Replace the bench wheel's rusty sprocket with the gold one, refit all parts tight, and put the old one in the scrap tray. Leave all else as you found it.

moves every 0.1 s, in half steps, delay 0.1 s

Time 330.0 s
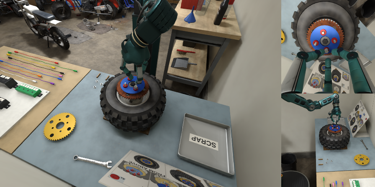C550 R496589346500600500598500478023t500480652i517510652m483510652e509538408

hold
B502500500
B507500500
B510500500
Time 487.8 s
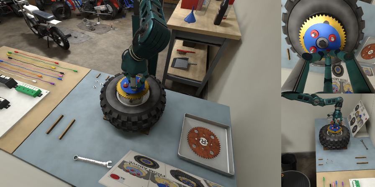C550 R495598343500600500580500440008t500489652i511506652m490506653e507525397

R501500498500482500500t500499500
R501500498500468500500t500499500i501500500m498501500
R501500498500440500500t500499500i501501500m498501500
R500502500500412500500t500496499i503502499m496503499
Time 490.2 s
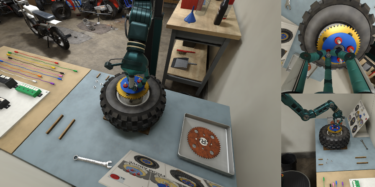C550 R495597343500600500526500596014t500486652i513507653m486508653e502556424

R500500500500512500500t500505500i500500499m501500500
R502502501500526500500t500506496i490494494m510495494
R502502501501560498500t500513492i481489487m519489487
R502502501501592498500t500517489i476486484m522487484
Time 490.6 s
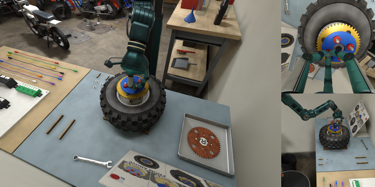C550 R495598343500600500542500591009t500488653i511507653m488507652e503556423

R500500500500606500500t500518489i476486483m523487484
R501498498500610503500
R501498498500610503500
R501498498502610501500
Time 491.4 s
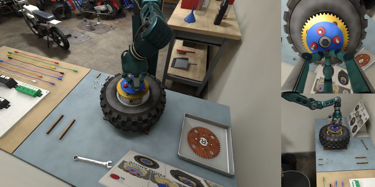C550 R495598343500600500591500458007t500489652i510506652m489506651e508535403

R500496497500530500500
R500498497500516500500
hold
hold
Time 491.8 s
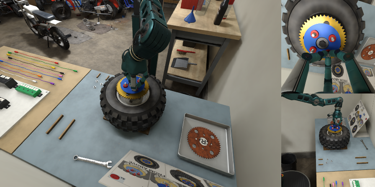C550 R495598343500600500580500440007t500489652i510506652m489506651e507525397

R500498497500496500500t500514492i481489488m518490489
R500498497500490500500t500506497i492495496m507496496
R501498496498480499500t500499500i501500500m499500500
R500498497498464499500t500499500
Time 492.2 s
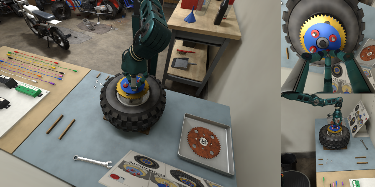C550 R495598343500600500583500444009t500488652i511506653m489506652e507526397

R501500498500436500500t500499500i501501500m498501500
R501502498500410500500t500499499i501501499m498501500
R500502500500398500500t500496499i504502499m495503500
R500500503500396500500t500495499i504503499
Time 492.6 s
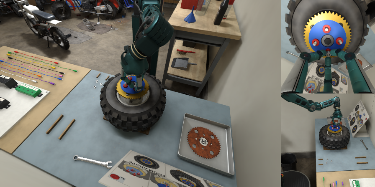C550 R495598343501600500600499495014t500485652i514508653m487507652e508539406

R500500503500394500500t500495500i504502499
R499502502500394500500i502501500m498501501
R499502502500394500500t500499501
R499500502498396499500
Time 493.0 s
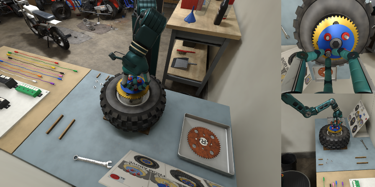C550 R495598343500600501572499569024t500480652i518510652m483510652e506551418

R499500502497420500500
R497500500497448500500
R498500499500470500500
R500500500501484498500
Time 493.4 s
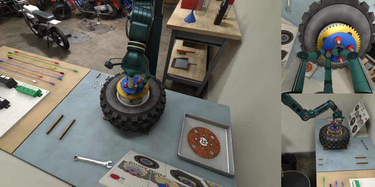C550 R495597343500600500527500596024t500480652i518510652m483510653e502556424

hold
hold
R499502502500502500500t500502500i499499501m502499500
R499502502500504500500t500505500i497498501m505497500
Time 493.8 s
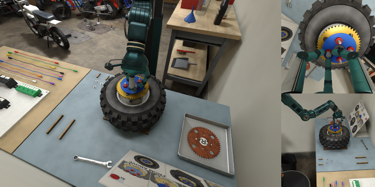C550 R495597343500600500523500597024t500480653i518510652m483510653e502556424

R500500503500506500500t500505500i496498500
Rt500505500i495497500m505497500
R500500500500504500500t500505500i495497500m505497500
R500500500500506500500t500505500i495497500m503498500
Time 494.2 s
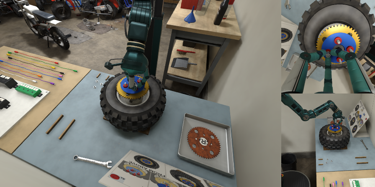C550 R495598343500600500526500597013t500485653i514508653m487507653e502556424

R500500500500512500500t500500499i495497499m500500499
R500500500500526500500t500505497i494496496m508495495
R500502500500560500500t500512494i486492491m517490490
R501500498500592500500t500515492i483490488m520489488
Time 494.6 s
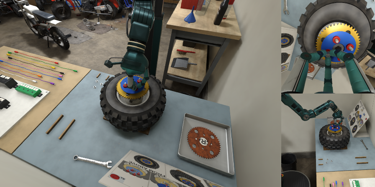C550 R495598343500600500542500591010t500487652i511506653m488507653e503556424

R501498498502606501500t500515492i483490489m519489488
R501500498502608501500t500516491i481489487m521488486
R501498498500608500500t500518490i479488485m523486484
R500498500500610500500t500519489i478487484m524486483
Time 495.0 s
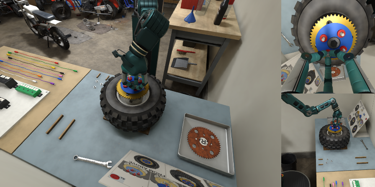C550 R495598343501600500594499534007t500488652i510506652m490506652e507549416

R500498497502608501500
R500498497502602501500
R498498499500578500500
R498498499500552500500
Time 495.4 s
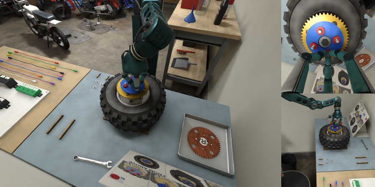C550 R495598343500600500591500458007t500488652i510506652m490506652e508534402

R500498500500530500500
R500498500500516500500
Rt500514493i483490489m517489489
Rt500513493i484491490m516490490
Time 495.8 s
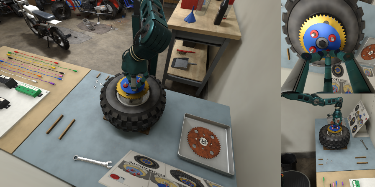C550 R495598343499600500580501440007t500488652i510506652m490506652e507525397

Rm516490490
Rm516489490
Rt500511494i487492492m513491492
R498498499498498499500t500504498i495497497m505497497
R498498499498492499500t500499500i501500500m499500500
R500498500500480500500t500499500
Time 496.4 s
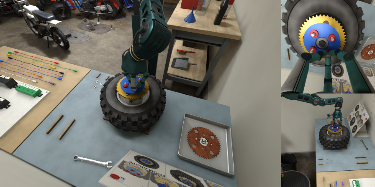C550 R495598343500600500580500440008t500487652i511506652m490506652e507525397

R500500500500466500500t500498500i501500500m498501500
R500502500500440500500t500498500i501501500m498501500
R500502500500414500500t500495500i504502500m495503500
R502500501500400500500t500495500i505503499m495503500
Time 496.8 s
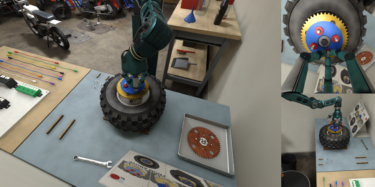C550 R495598343500600500594500465014t500485652i513508653m488507653e508534403

R500500503500394500500
R500500503500392500500i502501500
R499500502500394500500
R499502502499394502500
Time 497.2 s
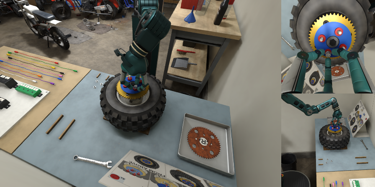C550 R495598343501600501591499542024t500480652i518510652m483510653e507549415

R497502500498396499500
R497500500498416499500
R497500500498444499500
R500500500500468500500
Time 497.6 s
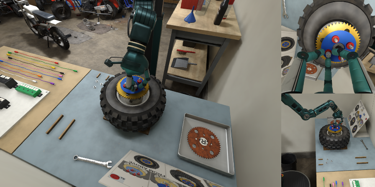C550 R495598343500600500538500593024t500480652i518510652m483510653e503555423

R502500501500484500500
hold
hold
Rt500502500i499499500m502499500
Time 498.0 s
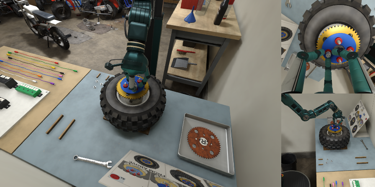C550 R495598343500600500523500597024t500480652i518510652m483510653e502556424

R500500500500504500500t500505500i496497500m505497500
R500500500500506500500
Rt500505500i495497500m505497500
R500500500500504500500t500505500i495497500m505497500
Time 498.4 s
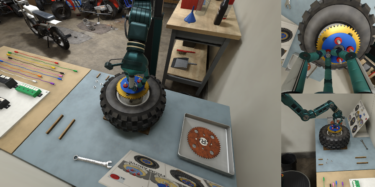C550 R495598343500600500525500597015t500485652i514508653m487508653e502556424

R500500500500506500500t500505500i495497500m501499500
R500500500500512500500t500501499i498499499m503499498
R500502500500526500500t500507496i490494494m512493493
R500502500503560500500t500513492i483490488m519489488
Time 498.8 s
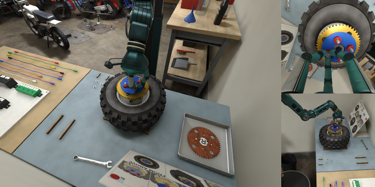C550 R495598343500600500533500594011t500487653i512507653m488507653e502556424

R500500500503592500500t500514493
R500500500500606500500t500514492i483490489m519489488
R500498500499610502500t500515492i481489488m521488487
R501498498500610503500t500517490i479488485m523487484
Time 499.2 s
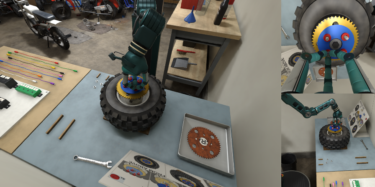C550 R495598343501600500586499552008t500488652i510506652m489506652e506552419

R501498498502608501500t500518490i478487485
R501498498500606500500
R500498497500602500500
R498498499500578500500
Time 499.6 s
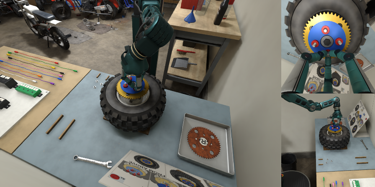C550 R495598343500600500596500473007t500488652i510506652m490506652e508539406

R500498500500552500500
R500498500500530500500
R500498500501516498500t500513493i483490489m517489489
Rt500512494i484491490m516490490
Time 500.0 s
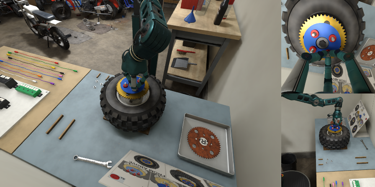C550 R495598343500600500581500441007t500488652i511506652m490506652e507526398

hold
hold
R500498500500496500500t500507497i491495495m509494495
R500498500500490500500t500501500i499499500m501499500
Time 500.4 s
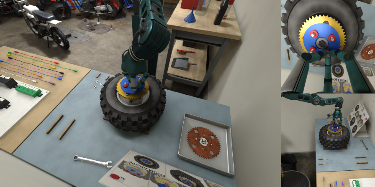C550 R495598343500600500580500440008t500488652i511506652m490506652e507524396

R500500500500478500500t500499500i501500500m499500500
R501500498498464499500t500499499i501501499m499501499
R500500500498436499500t500498499i501501499m498501499
R500500500500408500500i502501500m498501500
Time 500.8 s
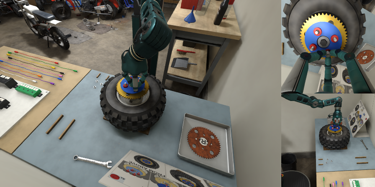C550 R495598343501600500591499460012t500485652i513507652m488507652e507530400

R500502500499396502500t500495500i505503500m495503500
R500502503499392502500t500495500i505503500
R500500503500392500500
R499500502500394500500i501501500
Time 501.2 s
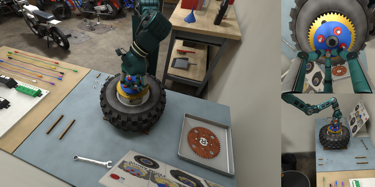C550 R496598343500600501593500537022t500480652i517510652m484509652e508547413

R497500500498394499500
R497500500498398499500
R500500500497422500500
R500500500500450500500
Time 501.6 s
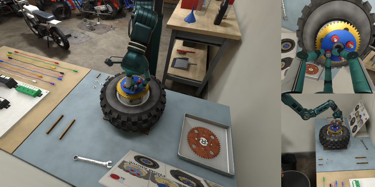C550 R495598343500600500541500591024t500480652i518510652m483510652e504555422

R500500500500472500500
R500502500500486500500
hold
R499500502
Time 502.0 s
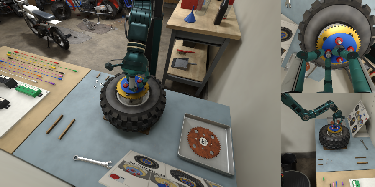C550 R495598343500600500523500597024t500480652i518510652m483510652e502556424

hold
hold
R500500500500502500500t500502500i498499500m502499500
R500500500500504500500t500504500i496498500m503498500
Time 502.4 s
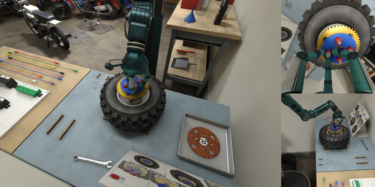C550 R495598343500600500523500597024t500480652i518510652m483510652e502556424

R500500500500504500500
R500500500500504500500t500504500i496498500m504498500
R500500500500504500500t500504500i496498500m504498500
R500498500500506500500t500504500i496498500m504498500
